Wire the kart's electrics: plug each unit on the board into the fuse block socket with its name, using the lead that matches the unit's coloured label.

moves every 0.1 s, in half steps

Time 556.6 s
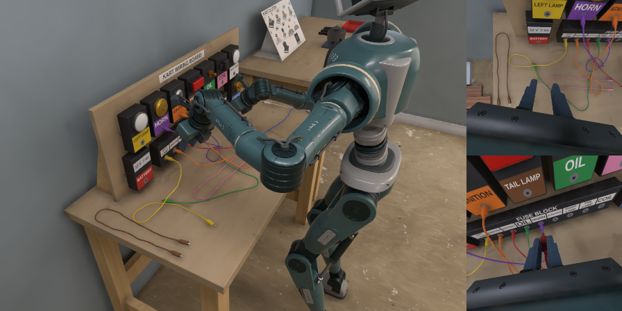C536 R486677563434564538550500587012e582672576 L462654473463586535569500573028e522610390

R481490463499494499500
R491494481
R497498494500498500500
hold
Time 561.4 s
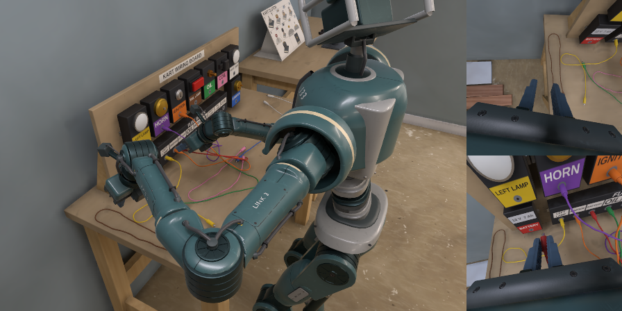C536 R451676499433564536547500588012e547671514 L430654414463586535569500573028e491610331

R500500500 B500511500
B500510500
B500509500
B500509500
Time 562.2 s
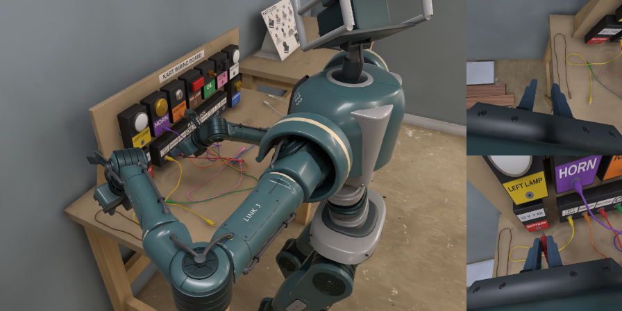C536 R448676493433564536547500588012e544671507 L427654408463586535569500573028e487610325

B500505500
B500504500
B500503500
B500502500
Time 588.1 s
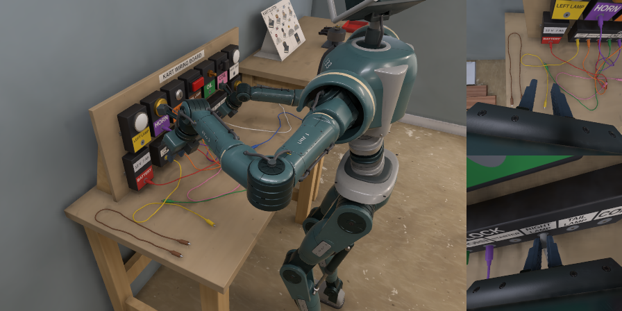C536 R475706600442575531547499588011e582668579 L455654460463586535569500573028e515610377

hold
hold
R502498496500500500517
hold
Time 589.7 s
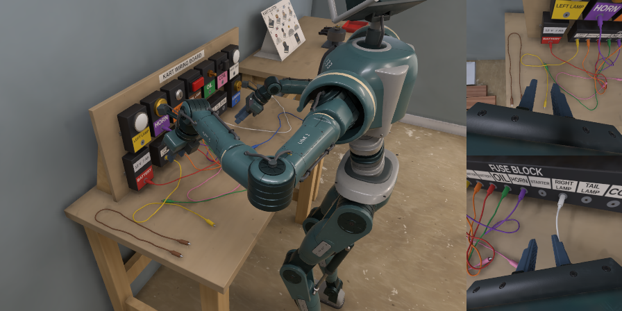C536 R503700584434575495492499600028e611665594 L455654460463586535569500573028e515610377

R615518436500416500500
R602528442500426500500
R584536452499440501500
R553540463499458501500
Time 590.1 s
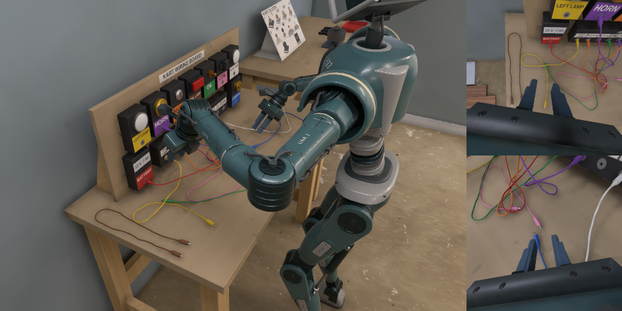C536 R523706572444574464446499584028e626654603 L455654460463586535569500573028e515610377

R529540475500474500500
R509532486
R500522492
R496510498500500500500
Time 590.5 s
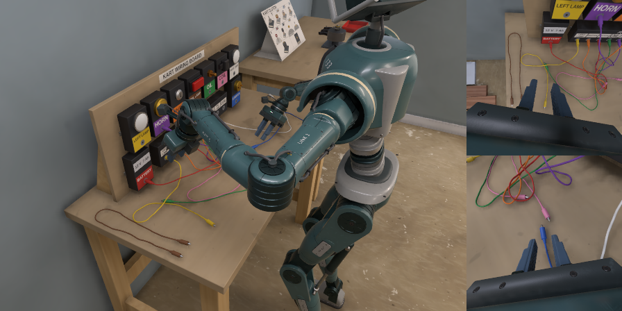C536 R525711570447575460440499580028e626655602 L455654460463586535569500573028e515610377

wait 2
R500500500
R500502500
R493510493500498500500
R486520485499498499500
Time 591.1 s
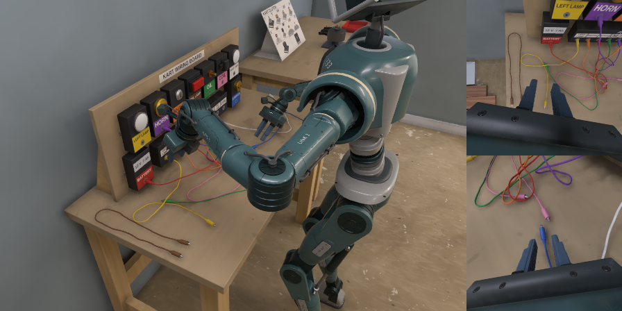C536 R524712569447574460439499579028e626656602 L455654460463586535569500573028e515610377

R481530480499498499500
R478534477
R479530481
R485520490
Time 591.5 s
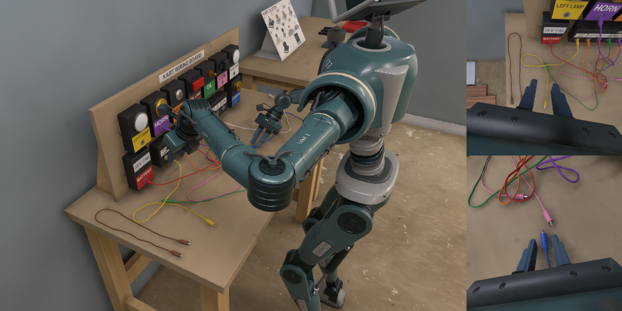C536 R520719565448574459438500579028e620661598 L455654460463586535569500573028e515610377

R493510496
hold
hold
R499502499500500500472
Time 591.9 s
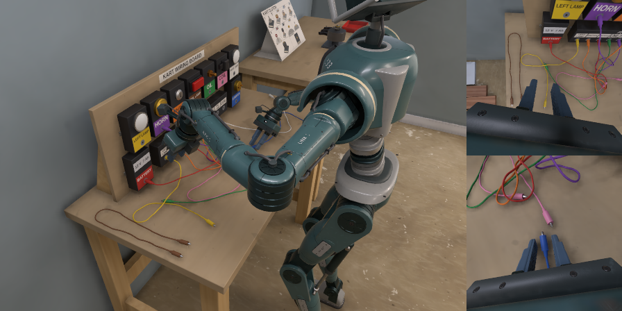C536 R519720565447575459439500579028e620661597 L455654460463586535569500573028e515610377

hold
hold
hold
hold
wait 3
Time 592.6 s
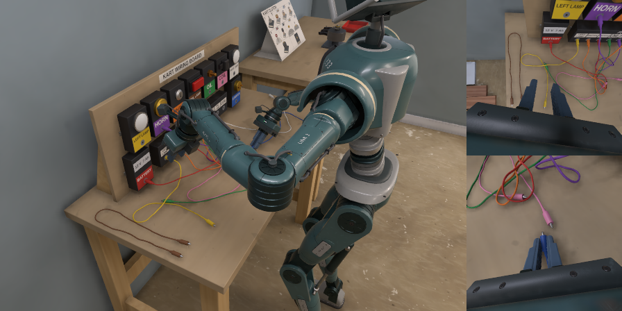C536 R519720565447574459439500579011e619662597 L455654460463586535569500573028e515610377

R501494499
R501484501
R500470508500502500500
R499460517500506500500
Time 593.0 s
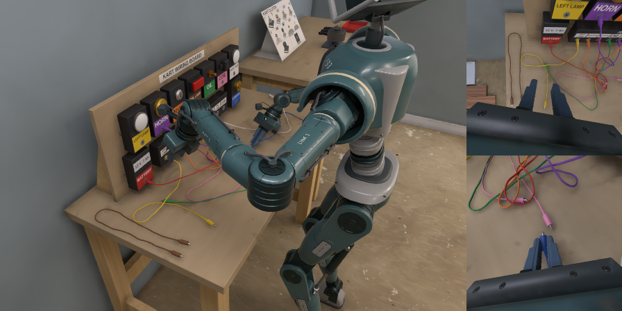C536 R519716565447575460439500580011e620660598 L455654460463586535569500573028e515610377

R499458537500516500500
R497464564500526500500
R497476590497538500500
R495484612499548501500
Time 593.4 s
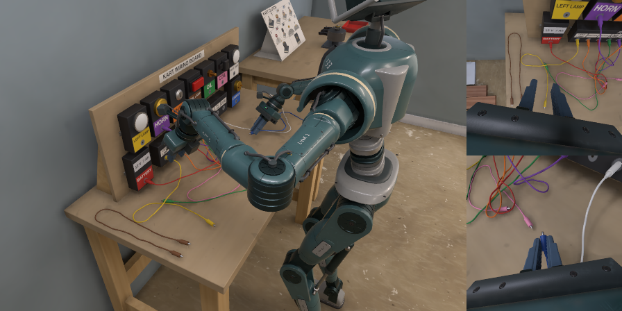C536 R519709580439574471458501591011e624656602 L455654460463586535569500573028e515610377

R496490624500552500500
R498494626500552500500
R498496626500554500500
R500500626500554500500
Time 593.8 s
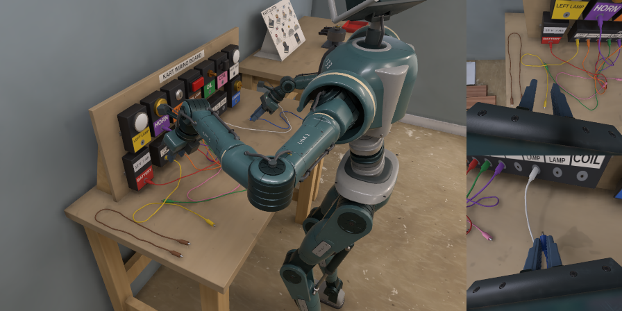C536 R518707606433574496495501600011e629654603 L455654460463586535569500573028e515610377

R499502627500554500500
R500506626500552500500
R498508620500550500500
R494510613500548500500
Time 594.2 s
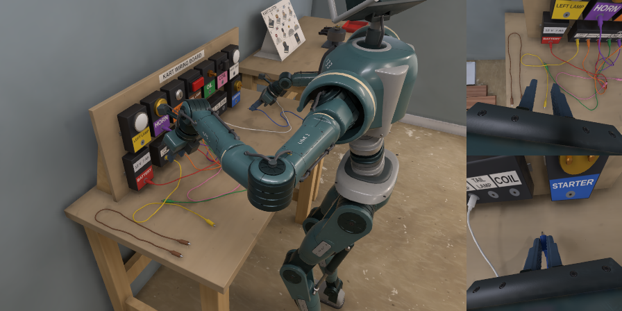C536 R519709632436574520531501595011e626656601 L455654460463586535569500573028e515610377

R482512597501538499500
R471514577501526499500
R463514551500514500500
R462512530500506500500
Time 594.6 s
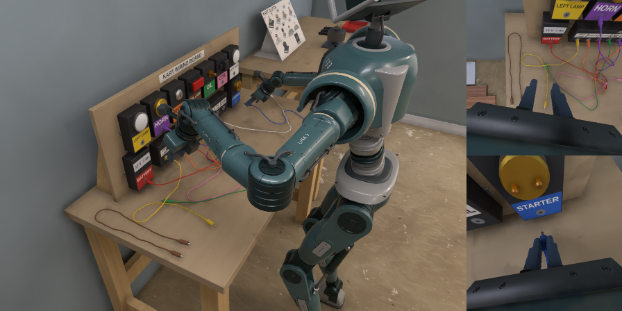C536 R513711647440574531547501588011e615659600 L455654460463586535569500573028e515610377

R468506516
R480502508
R491502503
hold
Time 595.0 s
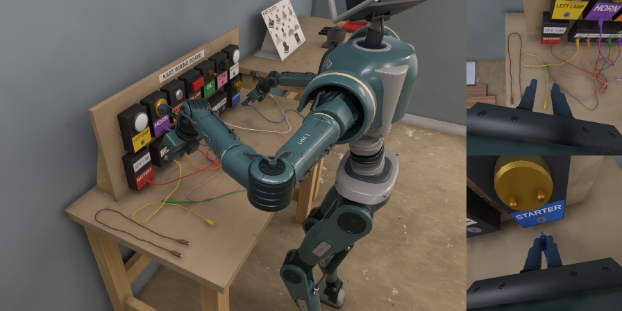C536 R510712649441574531547501588011e609660599 L455654460463586535569500573028e515610377

hold
R500498500
hold
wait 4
R497498506
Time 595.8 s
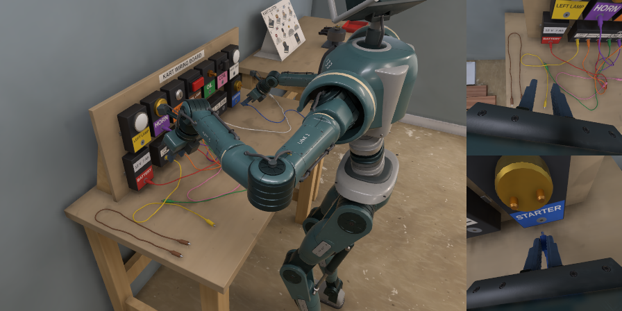C536 R510712649441574531547500588011e609659600 L455654460463586535569500573028e515610377

R493496507
R488494508
R487496510501502501500
R484496509
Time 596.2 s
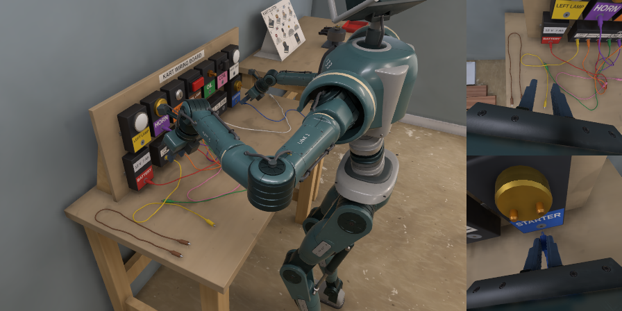C536 R507711651440573532548500588011e607659600 L455654460463586535569500573028e515610377

R481498509
R483500508
R483500508
R483498508
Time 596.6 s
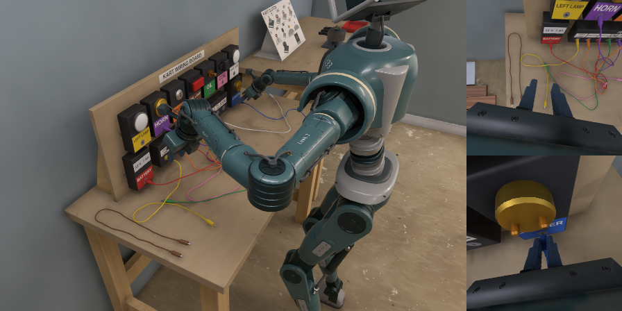C536 R504711652441574532548500588011e602658600 L455654460463586535569500573028e515610377

R480500511
R477500511
R480500511501500501500
hold
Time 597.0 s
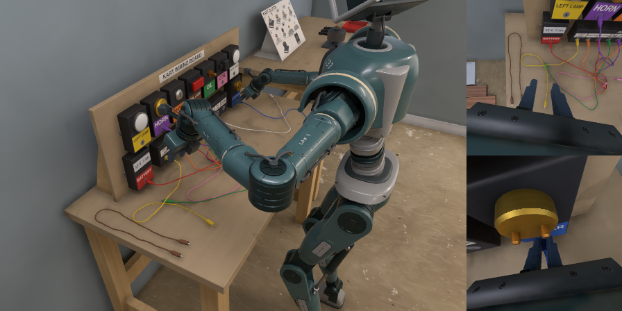C536 R503711653442575532548500588011e599658599 L456654460463586535569500573028e515610377

hold
hold
R494500503
R501498499
R503498497
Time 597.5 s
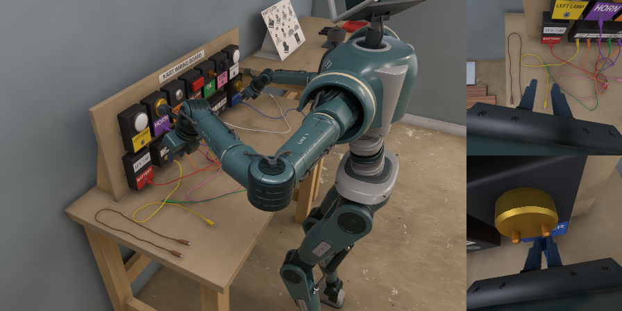C536 R503711653441574532548500588011e600658600 L455654460463586535569500573028e515610377

hold
R501498499
hold
R501498499500500500517
hold
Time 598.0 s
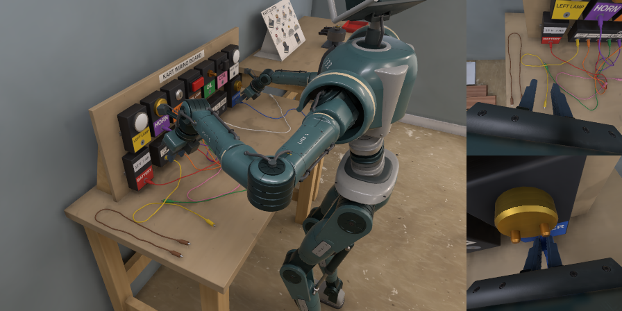C536 R503711653441574532548500588014e601658599 L455654460463586535569500573028e515610377

hold
hold
R503500500
R506494497
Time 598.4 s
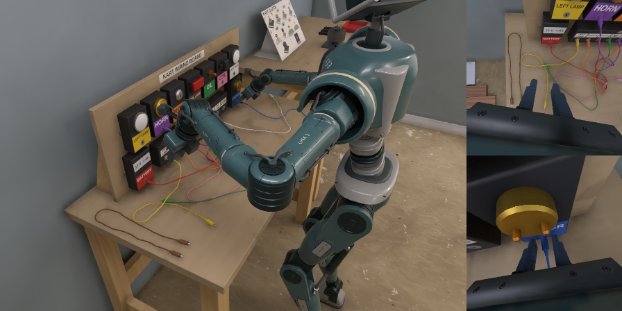C536 R504710653441574532548500588028e601658600 L455654460463586535569500573028e515610377

R513488493
R524480485500496500500
R538474473500492500500
R554472455500482500500
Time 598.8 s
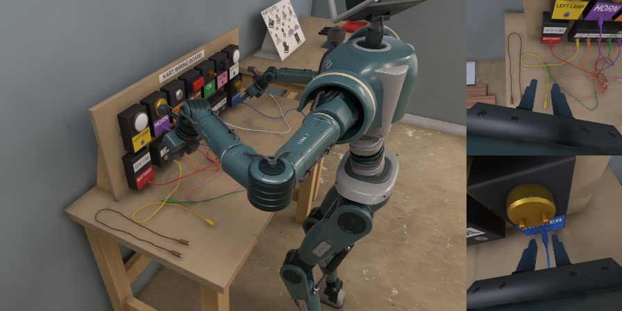C536 R508707650440574531546500589028e609658601 L455654460463586535569500573028e515610377

R567476437500474500500
R579482420500466500500
R583488411500458500500
R586492405500456500500e601426523
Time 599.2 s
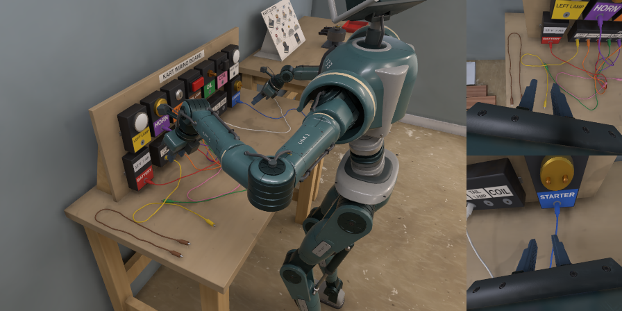C536 R523703634435574516524499597028e630651604 L455654460463586535569500573028e515610377

R586494405500456500500
R588498404499454499500
R589500402497454500500
R591502404499454501500
